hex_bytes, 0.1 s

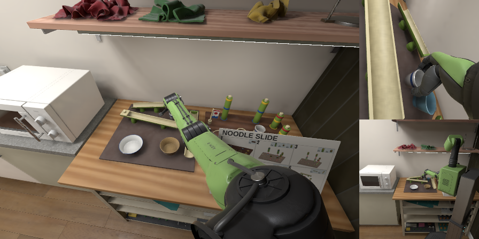R -42 642 702, 30 94 17, -48 0 88, 50, tips 15 14 125, 23 79 126, 6 78 125, -10 40 66. Base. Head -40 45. Camera 693, 0 70 71, 100 0 0

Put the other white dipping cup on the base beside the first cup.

80080080080080080088580079380080080D80080085A801800800800800800800800800
